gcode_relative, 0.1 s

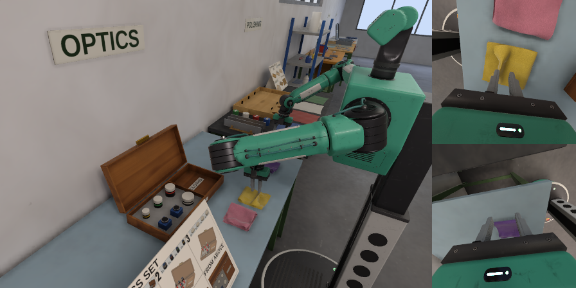R 432 -412 138, 1 14 -99, -100 0 -1, 50. L 396 65 60, -11 0 -99, 99 1 -11, 22. Base. Camera 155 1039 829, 38 -79 -48, -88 -46 6

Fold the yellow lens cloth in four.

G4 P0
